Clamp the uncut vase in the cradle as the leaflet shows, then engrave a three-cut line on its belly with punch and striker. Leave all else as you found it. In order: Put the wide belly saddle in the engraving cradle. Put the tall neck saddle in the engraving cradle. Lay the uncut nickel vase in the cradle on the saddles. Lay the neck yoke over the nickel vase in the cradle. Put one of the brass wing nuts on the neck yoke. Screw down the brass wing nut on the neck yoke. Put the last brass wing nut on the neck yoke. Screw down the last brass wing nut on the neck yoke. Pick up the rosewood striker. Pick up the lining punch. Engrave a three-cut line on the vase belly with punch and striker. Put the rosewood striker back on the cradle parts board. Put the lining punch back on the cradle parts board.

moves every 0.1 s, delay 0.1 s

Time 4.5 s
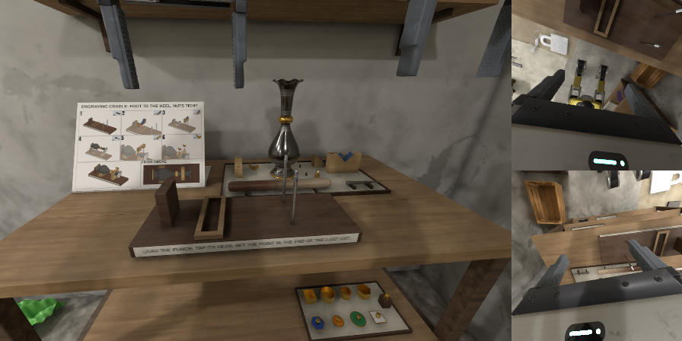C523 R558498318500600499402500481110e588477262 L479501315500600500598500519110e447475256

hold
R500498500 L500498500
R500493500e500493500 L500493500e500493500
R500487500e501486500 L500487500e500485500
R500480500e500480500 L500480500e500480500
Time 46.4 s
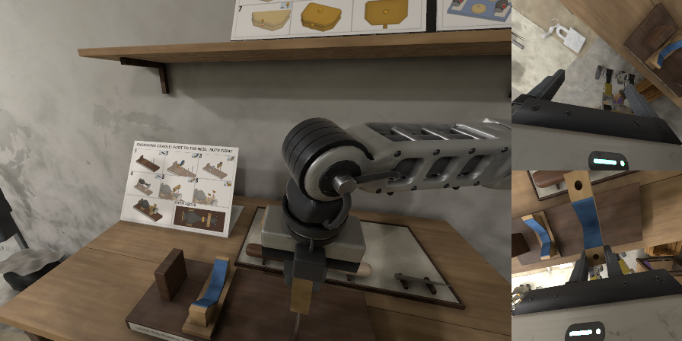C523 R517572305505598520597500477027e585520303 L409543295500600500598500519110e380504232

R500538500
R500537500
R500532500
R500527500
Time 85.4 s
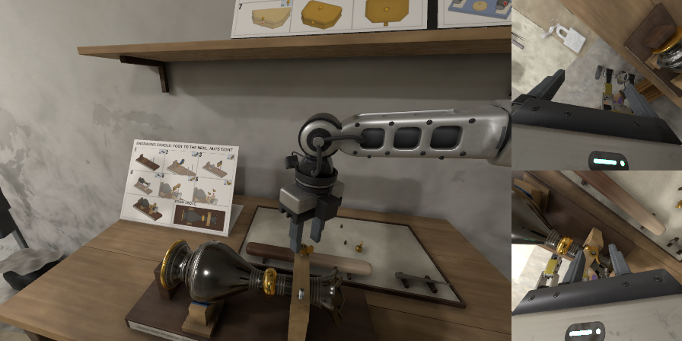C523 R524574329500600500585500553044e589513299 L409542295500600500598500519110e380504232

R508500515
R514500509
R518501503
R518501494
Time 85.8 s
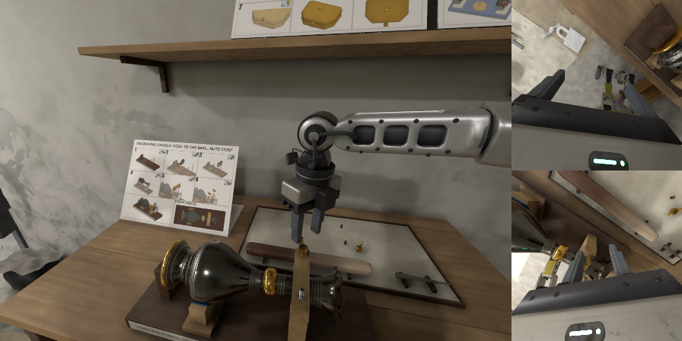C523 R527574335500600499585501553044e589514299 L409542295500600500598500519110e380504232

R516501487
R510500482
R505500480
R496500483e502495497
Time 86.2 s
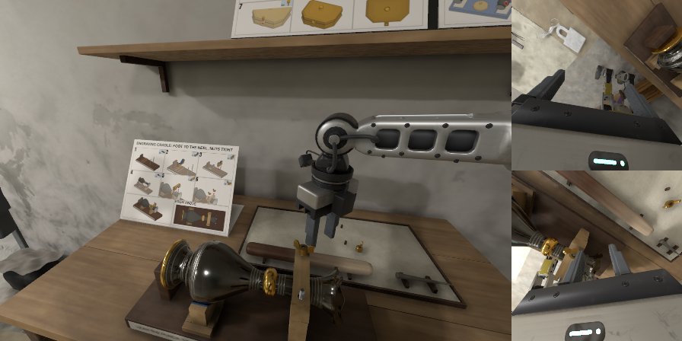C523 R533574331500600500585500552044e595515295 L409542295500600500598500519110e380504232

R489501487
R484501494
R481500500
R483500509
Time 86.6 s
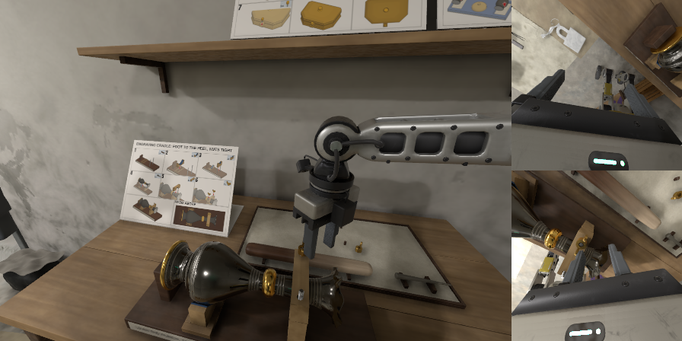C523 R529575326500600500585500552043e594514296 L409542295500600500598500519110e380504232

R487500515
R493500519
R500500520
R508500515
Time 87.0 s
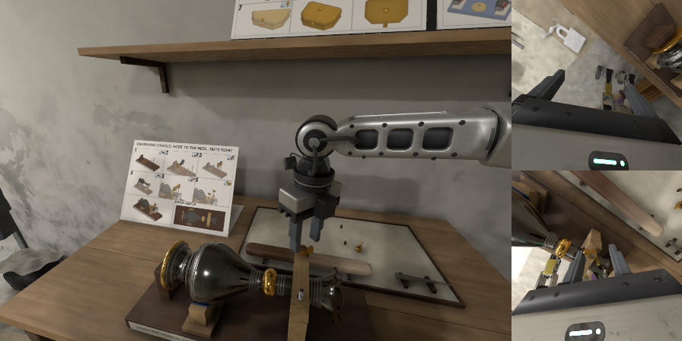C523 R524575331500600500585500553044e588514300 L409542295500600500598500519110e380504232

R514501509
R518501502
R519501495
R516500488
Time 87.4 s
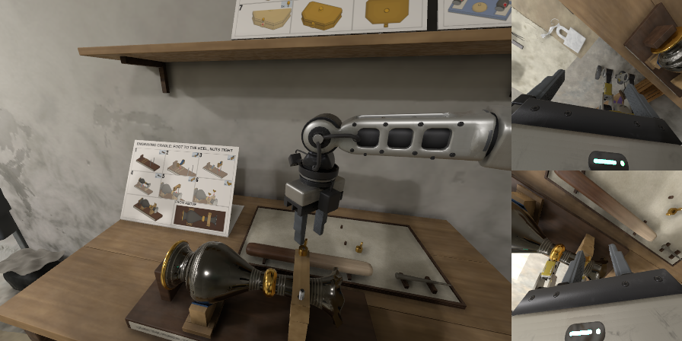C523 R528575335500600500585501552044e591515299 L409542295500600500598500519110e380504232

R511500482
R504500480
R496500482
R488500488e495494501
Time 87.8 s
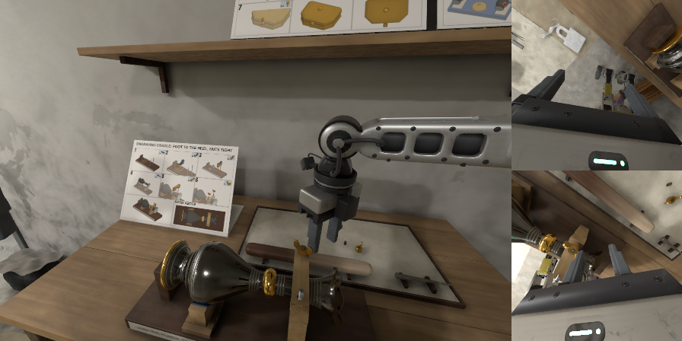C523 R533575329500600500585500552044e596516295 L409542295500600500598500519110e380504232

R484500493e489493505
R482500500
R483500508
R487501515
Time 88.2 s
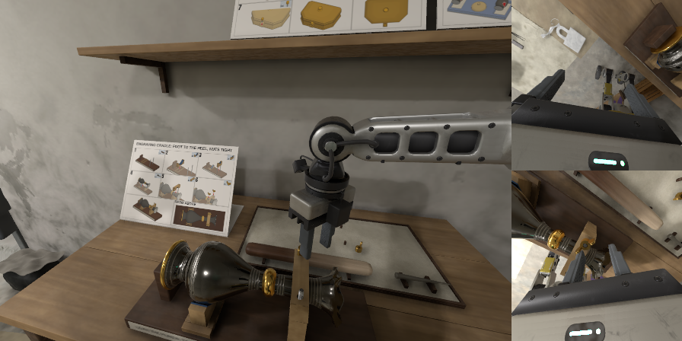C523 R527575326500600500585500552043e592514297 L409542295500600500598500519110e380504232

R492501519
R500500519
R507500516
R513500510
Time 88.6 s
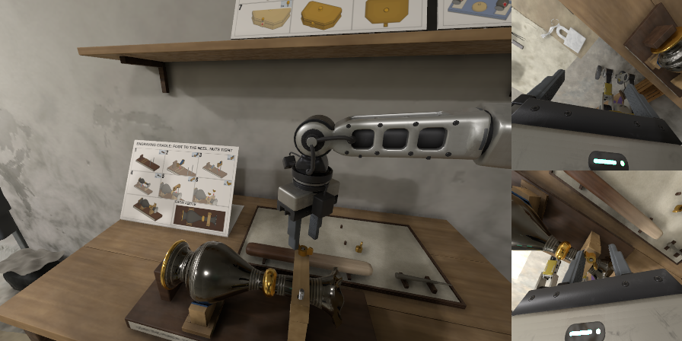C523 R524575333500600500585500553044e588514300 L409542295500600500598500519110e380504232

R518501503
R519501495
R517500488
R511500482
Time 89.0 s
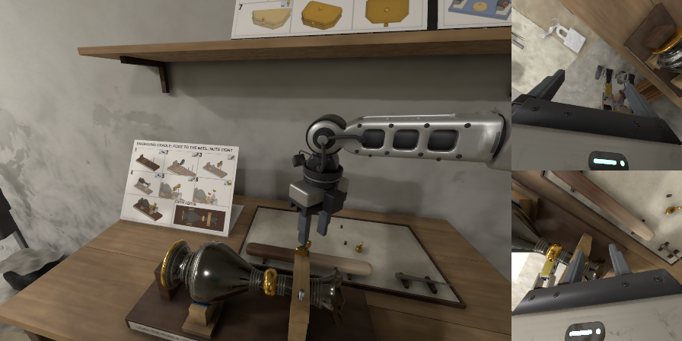C523 R530575334500600500585500552044e592515298 L409542295500600500598500519110e380504232

R505500479
R496500482
R489500487
R484501494e489493505
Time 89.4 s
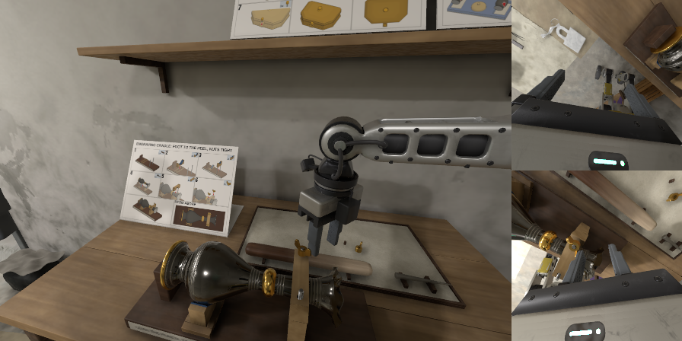C523 R532575327500600500585500552043e596516295 L409542295500600500598500519110e380504232

R481501500
R483500508
R486500515
R492500519
